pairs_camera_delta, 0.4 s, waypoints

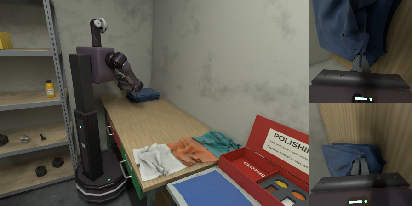R -219 -91 1800, 50 68 53, -74 65 -14, 5. L -305 -151 1959, 50 69 53, -74 65 -15, 6. Base. Camera 1441, 3 -94 -34

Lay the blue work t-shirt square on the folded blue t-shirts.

R: position x=-6 y=+1 z=-4 rotation rx=-3.3 ry=-2.2 rz=+5.5 grip=-5 | L: position x=-6 y=+1 z=-2 rotation rx=-2.6 ry=-1.9 rz=+5.1 grip=-1 | base forward=+0 left=-1 turn_left=+0.0
